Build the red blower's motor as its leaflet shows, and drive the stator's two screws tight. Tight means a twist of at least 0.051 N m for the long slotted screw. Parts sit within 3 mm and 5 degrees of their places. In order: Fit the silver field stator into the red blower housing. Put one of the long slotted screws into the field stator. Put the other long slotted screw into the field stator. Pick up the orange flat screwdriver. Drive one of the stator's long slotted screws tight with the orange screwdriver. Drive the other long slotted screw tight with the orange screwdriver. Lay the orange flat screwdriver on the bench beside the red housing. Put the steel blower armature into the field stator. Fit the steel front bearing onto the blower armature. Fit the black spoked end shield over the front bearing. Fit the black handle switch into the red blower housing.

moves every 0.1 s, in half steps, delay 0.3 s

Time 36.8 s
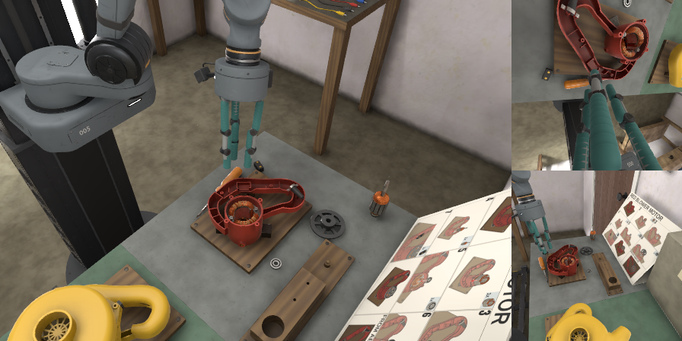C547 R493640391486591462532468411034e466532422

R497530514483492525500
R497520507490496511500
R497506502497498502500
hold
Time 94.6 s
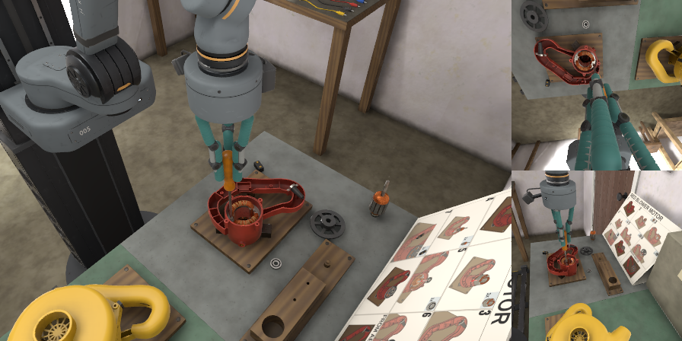C547 R491613356501600499520499402018e446528393

R500500500502384499500
R498500501502384499500
R500500500502394499500
R500502500502434499500
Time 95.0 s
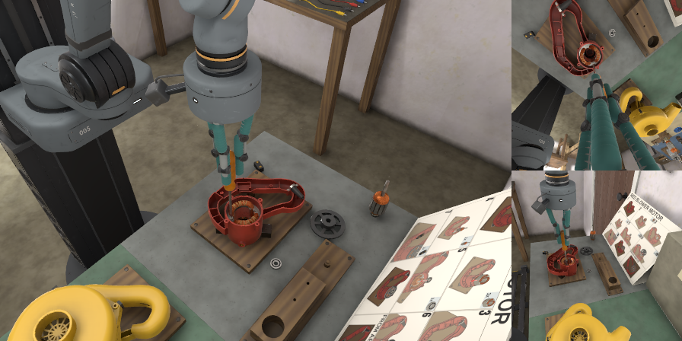C547 R491613356501600500587499452018e443528390

R500506500500482500500
R500506500499542498500
R501502502500588500500
R500502500500608500500
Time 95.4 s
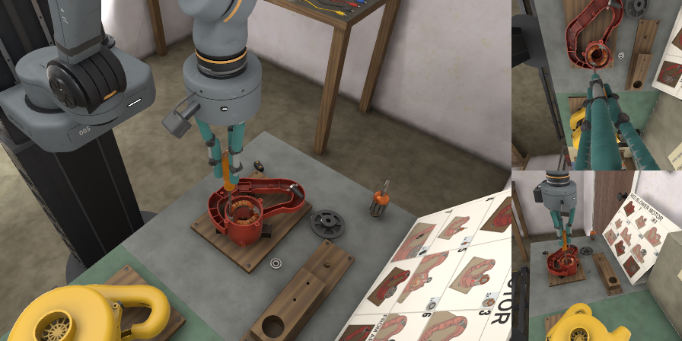C547 R491614356501600501599499511018e442528387

R502502499499612503500
R502502499499612503500
R500502500499612503500
R500502500498610501500
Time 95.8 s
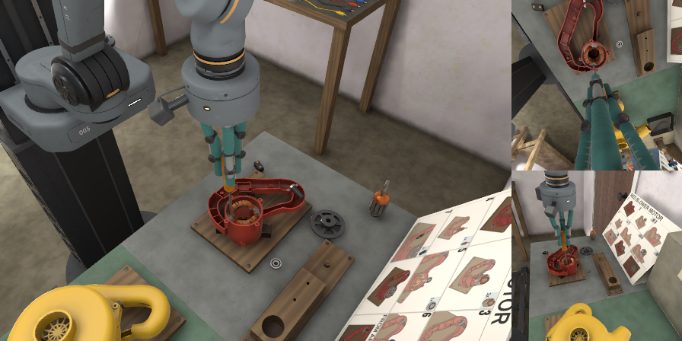C547 R491614357502600500586498450018e443528390

R500502500500612500500e516502521
R500502500500612500500
R500502500499612503500
R500502500499610503500
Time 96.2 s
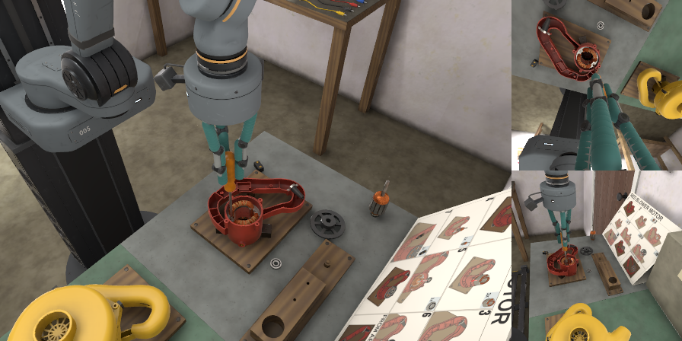C547 R491614357501600499520499402018e446528394

R500502500500612500500
R500502500500612500500
R500502500498612501500
R502502499499612503500
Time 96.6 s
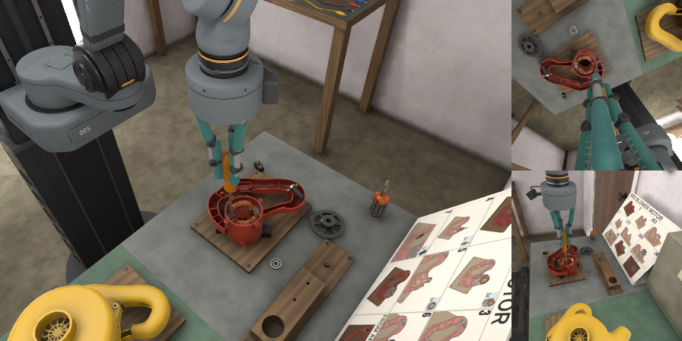C547 R491614356500600499441499419018e449529396

R502502499500612500500
R500502500500610500500
R501502502498610501500
R501502502498612501500
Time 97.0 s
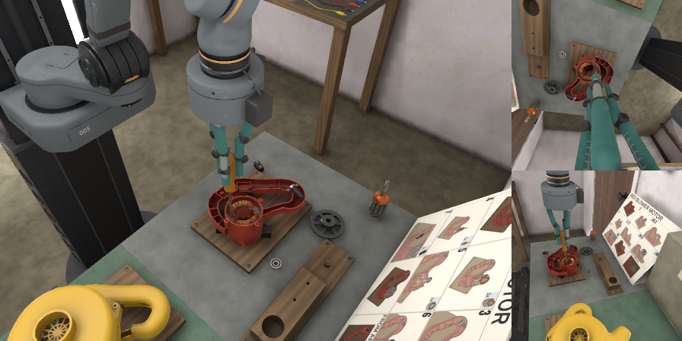C547 R491614356498600500400498491018e452529398

R502502499498612501500
R502502499500612500500
R502502499500612500500
R502502499500610500500
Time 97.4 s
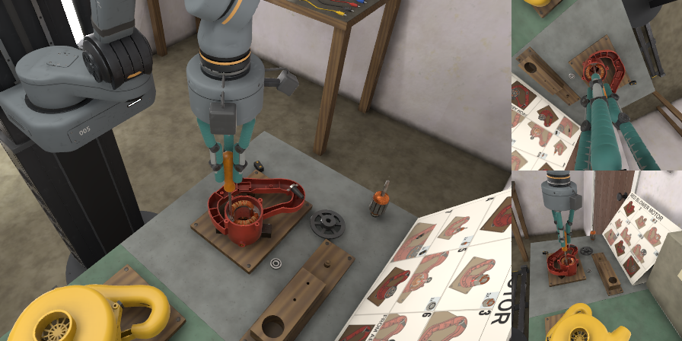C547 R491614357499600500426499567018e453530399

R500502500499610503500
R503502501499612503500
R501502502500612500500
R500502500500612500500
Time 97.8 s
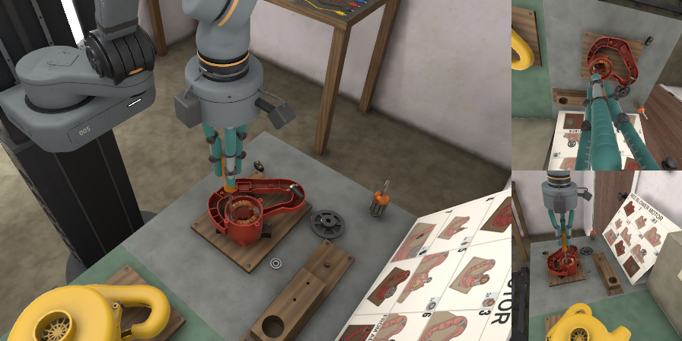C547 R491614356500600501500499600018e454531400

R500502500501604502500
R502502499501566502500
hold
hold
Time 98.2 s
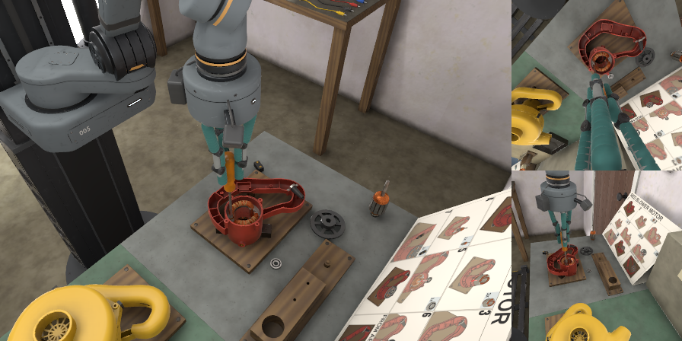C547 R491614356501600501574498567018e455532401

R501502502500500500500
hold
hold
R500498500500490500500
